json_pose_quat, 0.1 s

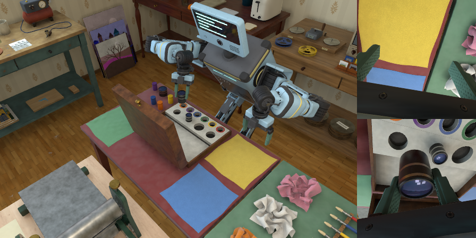R 474 -58 161, 30 16 -94, -46 89 0, 48. L 481 419 202, 1 0 -100, 5 100 0, 110. Base. Camera 1316 864 1126, -49 -56 -67, -72 69 -4
{"right": {"position": [0.474, -0.058, 0.161], "rotation": [0.169, -0.234, 0.956, 0.043], "gripper": 0.048}, "left": {"position": [0.481, 0.419, 0.202], "rotation": [0.003, 0.026, 1.000, -0.002], "gripper": 0.110}, "base": [0.000, 0.000, 0.000]}

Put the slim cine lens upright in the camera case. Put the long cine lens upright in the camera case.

{"right": {"position": [0.477, -0.009, 0.158], "rotation": [0.172, -0.246, 0.953, 0.047], "gripper": 0.041}, "left": {"position": [0.481, 0.419, 0.203]}}
